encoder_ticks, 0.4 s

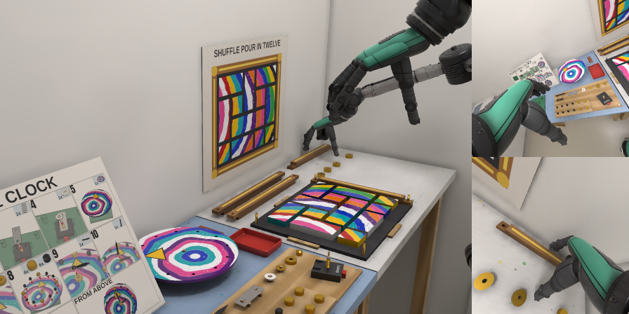R joints 83 67 -109 55 97 -28 10, 555 -594 38, 0 0 -100, 95 -32 0, 96, tips 15 -10 124, 24 104 125, 6 104 126, -10 40 66, -22 39 59. L joints 45 83 -2 130 86 -96 40, 376 308 387, 0 0 -100, -100 0 0, 96, tips 15 12 123, 21 -106 124, 4 -106 125, -13 -107 122, -28 -104 102. Torso joints 302. Base. Camera 364 1119 574, 26 -91 -32, -96 -28 1
2997,2806,811,2679,3153,1732,2161,96,15,-10,124,24,104,125,6,104,126,-10,40,66,-22,39,59,2556,2988,2028,3526,3021,952,2503,96,15,12,123,21,-106,124,4,-106,125,-13,-107,122,-28,-104,102,302,0,0,2048

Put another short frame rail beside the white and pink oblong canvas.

2967,2788,818,2654,3171,1752,2146,96,15,-10,124,24,104,126,6,105,126,-10,40,66,-21,39,59,2560,2986,2024,3526,3020,951,2503,96,15,12,123,21,-106,124,4,-106,125,-13,-107,122,-28,-104,102,302,0,0,2048
